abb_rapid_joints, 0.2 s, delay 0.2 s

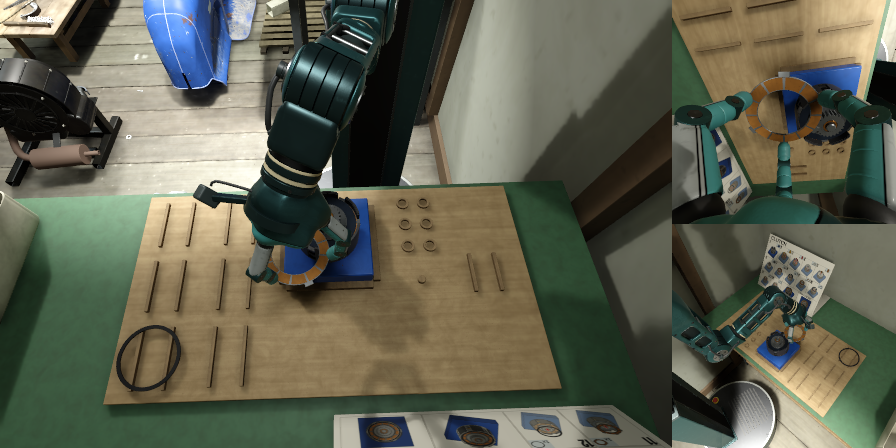R joints -2 3 111 -17 -77 -158, 457 -21 976, 2 -3 -100, -93 37 -3, 87, tips 0 -50 152, 46 26 152, -46 26 153. Torso joints 831. Base. Camera 645 93 1450, -45 -12 -89, -24 97 -1
MoveAbsJ [-2.4,3.4,111.5,-17.1,-76.7,-158.4], vmax, fine, tool0;
g_MoveTo 87.0;
Set_thumb [0.0,-50.0,152.4];
Set_index [45.7,26.4,152.5];
Set_middle [-45.6,26.3,152.6];
Set_torso [830.7];
Set_base [0.0,0.0,0.0];

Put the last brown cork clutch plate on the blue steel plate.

MoveAbsJ [-4.8,-8.7,123.7,-12.6,-76.9,-162.6], vmax, fine, tool0;
g_MoveTo 72.5;
Set_thumb [0.0,-39.0,151.2];
Set_index [24.7,14.4,148.5];
Set_middle [-24.7,14.3,148.5];
